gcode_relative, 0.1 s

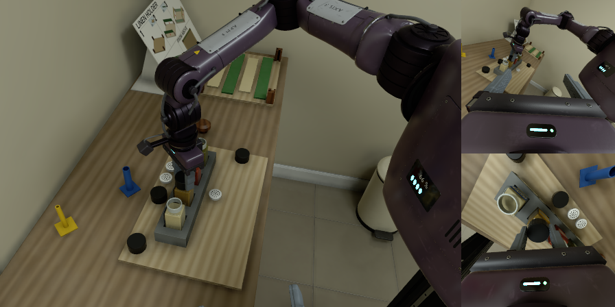R 449 -362 129, -1 0 -100, 46 -89 0, 43. L 396 68 370, -18 -97 -16, -89 9 44, 110. Camera 473 238 805, -16 -70 -70, -99 16 7

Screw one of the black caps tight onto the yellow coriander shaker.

T1 G91 G1 X0.0 Y0.1 Z0.0 A-0.1 B-0.2 C-3.2 S38.4
